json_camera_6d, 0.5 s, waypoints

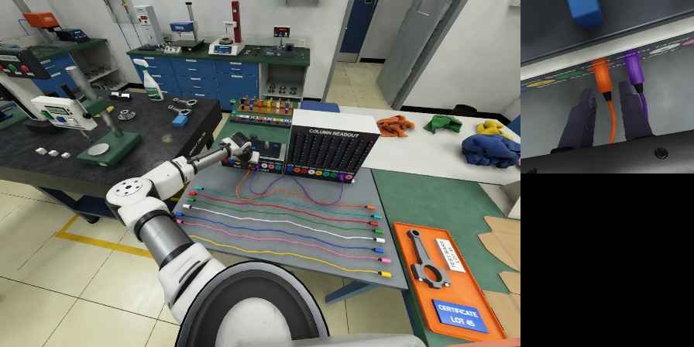R -52 -43 848, 9 30 95, 97 18 -15, 24. Base. Camera 677, 0 -67 -74
{"arm": {"position": [-0.052, -0.043, 0.848], "rotation": [0.219, -0.936, 0.274, 0.971, 0.182, -0.155], "gripper": 0.024}, "base": [0.000, 0.000, 0.000]}

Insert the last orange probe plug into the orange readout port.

{"arm": {"position": [0.034, -0.027, 0.787], "rotation": [0.445, -0.869, 0.217, 0.873, 0.367, -0.322], "gripper": 0.024}, "base": [0.000, 0.000, 0.000]}
